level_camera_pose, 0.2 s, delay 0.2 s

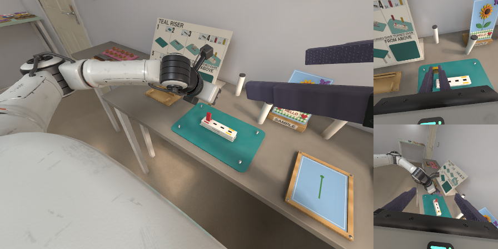R 151 112 212, -46 42 78, 83 -10 55, 128. L 86 343 452, 43 70 57, 80 0 -60, 16. Base. Camera 459, 0 73 68, 100 0 0
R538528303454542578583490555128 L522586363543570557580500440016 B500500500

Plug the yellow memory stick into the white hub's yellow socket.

L537587345543571556579500439000
